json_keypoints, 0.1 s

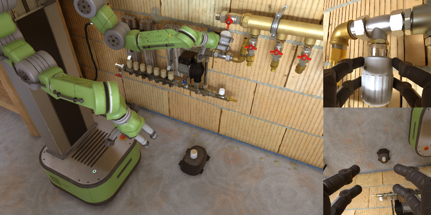R 508 -162 740, 5 37 -93, -99 14 0, 53, tips 19 -34 146, 18 34 147, -18 34 146, -18 -34 146. L 560 487 765, 37 83 -41, -91 41 -1, 39, tips 19 28 145, 18 -26 146, -18 -28 146, -18 28 146. Camera 886 -622 1399, -39 62 -68, 87 48 -6
{"right": {"points": [501.9, -207.0, 851.3, 544.3, -167.5, 740.2, 472.4, -157.3, 740.1], "thumb": [18.7, -34.4, 146.4], "index": [18.4, 34.3, 146.7], "middle": [-18.4, 34.0, 146.4], "ring": [-18.4, -34.2, 146.2]}, "left": {"points": [515.2, 386.7, 813.5, 533.3, 498.5, 764.3, 587.0, 474.6, 764.8], "thumb": [18.7, 28.3, 145.4], "index": [18.4, -26.5, 146.1], "middle": [-18.4, -27.7, 146.1], "ring": [-18.4, 28.3, 145.7]}}

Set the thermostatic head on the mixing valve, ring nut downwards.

{"right": {"points": [501.4, -207.2, 851.7, 543.8, -167.7, 740.5, 472.1, -157.5, 740.4], "thumb": [18.2, -34.8, 146.1], "index": [18.4, 34.0, 146.7], "middle": [-18.4, 33.7, 146.3], "ring": [-18.4, -34.6, 146.0]}, "left": {"points": [501.1, 392.4, 811.1, 540.4, 497.2, 762.6, 577.8, 474.2, 763.1], "thumb": [18.7, 1.9, 135.4], "index": [19.4, 9.8, 129.9], "middle": [-17.4, 9.0, 129.6], "ring": [-17.4, -8.4, 129.8]}}
